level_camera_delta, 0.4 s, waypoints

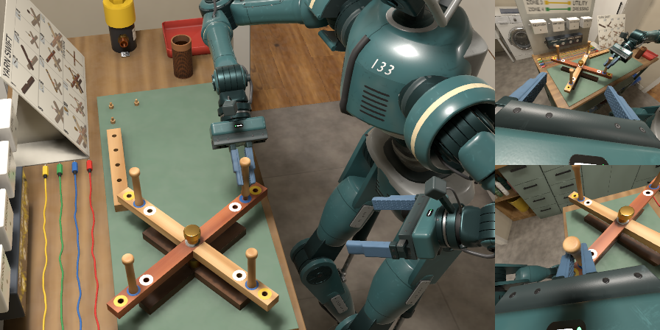R -7 1061 1083, 16 61 -77, -98 1 -20, 14. L 190 891 804, -84 39 38, 45 11 88, 110. Base. Camera 1221, 0 69 73, 100 0 0

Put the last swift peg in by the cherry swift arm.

R502508498499500499486 L500500500 B500500500
